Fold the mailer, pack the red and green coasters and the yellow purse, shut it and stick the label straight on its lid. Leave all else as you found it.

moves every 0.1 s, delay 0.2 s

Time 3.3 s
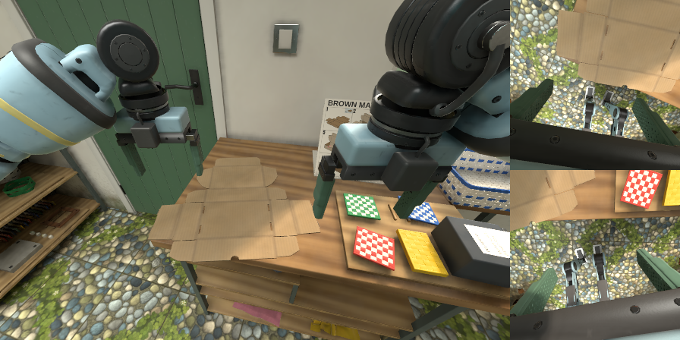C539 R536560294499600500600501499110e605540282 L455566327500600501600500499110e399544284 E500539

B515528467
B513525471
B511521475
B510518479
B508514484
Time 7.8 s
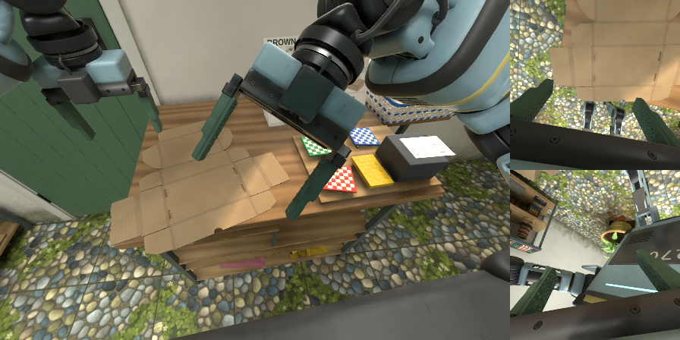C551 R490542277437551442577534446110e594547301 L438561320500600501599500517110e389539270 E490550

R480464507463516506500e503515497
R482463514461515506500e503516497
R485464523458515505500e504517496
R487467532456515504500e503516496
R490472540455515504500e504515495
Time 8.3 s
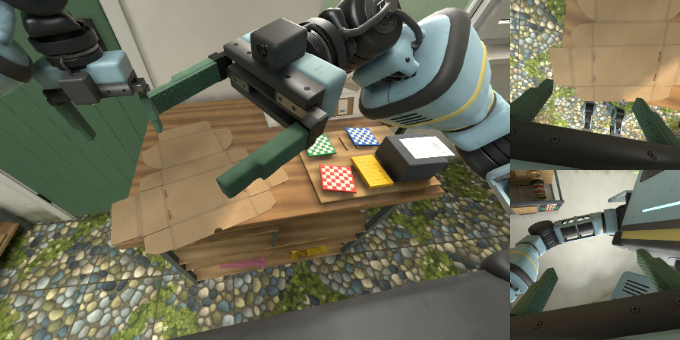C551 R480523283416499446554488417110e595555299 L438562321500600501599500517110e389539270 E490551

R493479546455514503500
R495487550455514502500
R497494553455513502500
R499502551458513502500
R499509546462513501500
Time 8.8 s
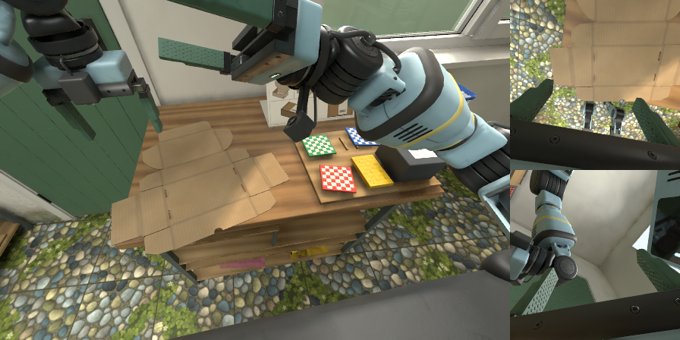C551 R477514308408463488536426443110e597563297 L438562321500600501599500517110e389539270 E490550

R498514540465513500500
R498518533469512499500
R497522525473512497500e498502501
R498526520476512494500e497501501
R499530515477511493500
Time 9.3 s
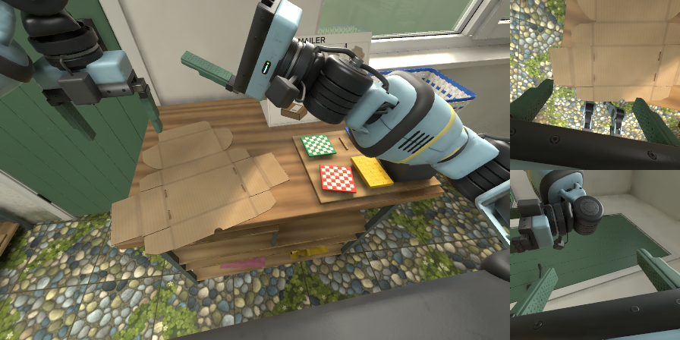C551 R477522329410470533528405491110e597565296 L438562321500600501599500517110e389539270 E490550

R500532512478511492500
R502534509479510491500
R504536505481510490500
R506537502482509489500e497499502
R508537499483509489500
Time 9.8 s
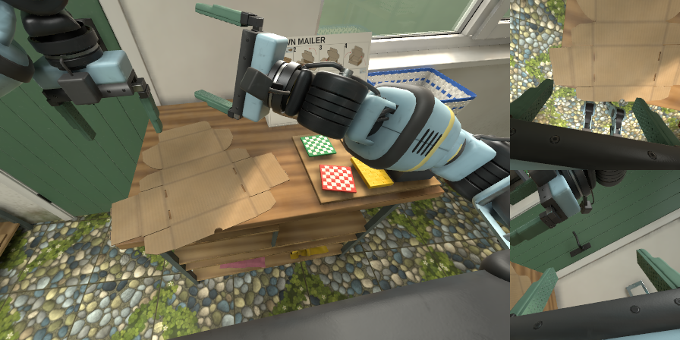C551 R477538334416498555517404523110e596563297 L438562321500600501599500517110e389539270 E490550

R510535496484508488500
R511533495486508488500
R512532493487507488500
R512530492488506489500
R513527492490506489500
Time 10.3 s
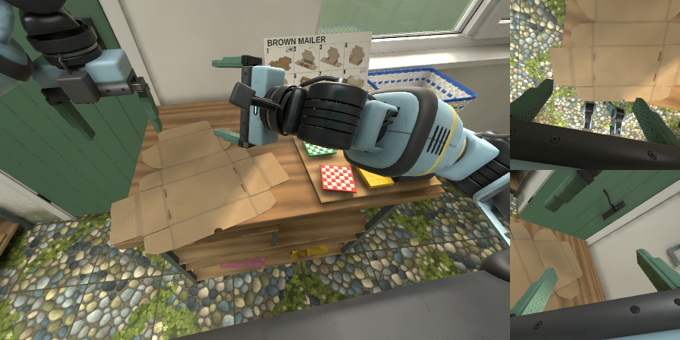C551 R483559332431536563502414551110e595562298 L438561320500600501599500517110e389539270 E490550

R513523491491505490500e497501500
R513520491492505491500
R512518492493504492500
R510516493494503492500
R509512494496503493500
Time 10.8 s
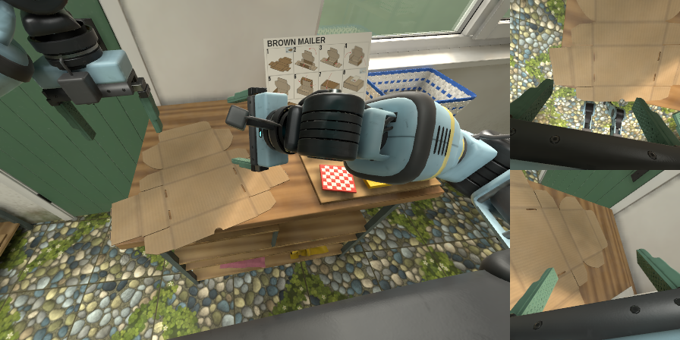C551 R490572327445557561493424565110e594562298 L438562321500600501599500517110e389539270 E490550

R507509495497502495500
R505506496497501497500
R504504498498501498500
R502502499
hold
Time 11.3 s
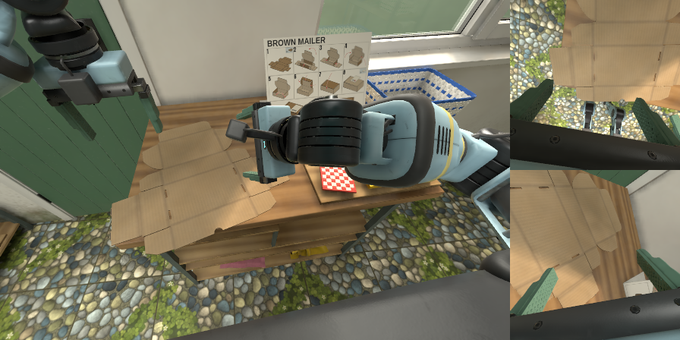C551 R494576324452565559490429570110e594562298 L438562321500600501599500517110e389539270 E490550

hold
R497519487500500499460 L497514494501491492460e481504485
R494538474500500499460 L494528488501482483460e464509469
R491546469500500500460 L490533485501478480460e460519461
R491545471500500500460 L491532486501478479460e464524459
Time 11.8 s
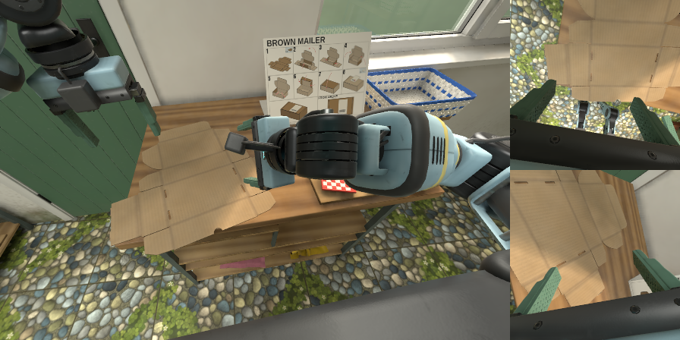C551 R493585319453566559489429570086e593567297 L436568318511599502595488530089e381541264 E490551

R490544480500500500460 L493533487501478479460e470531459
R489538490500500500460 L492531488501479480460
R493523497500500500460 L491531488502479480460
R498507499500500500472 L491530488502478480469
L491530489501478480500
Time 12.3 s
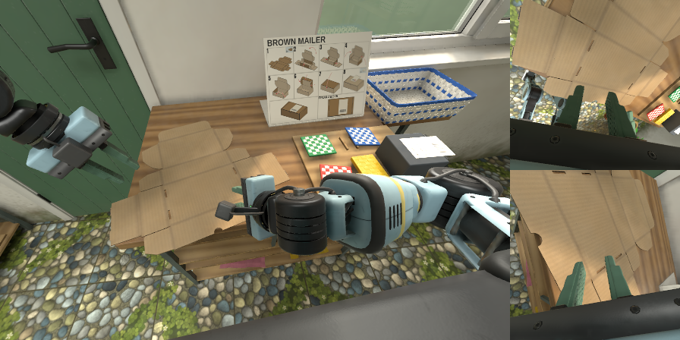C551 R488605309453565559489429570014e588580293 L432585311544588517565456562017e365555240 E490551

L492530491501481481500
L499534496501488488500
L507535502
R500501501 L508523503
L503508502
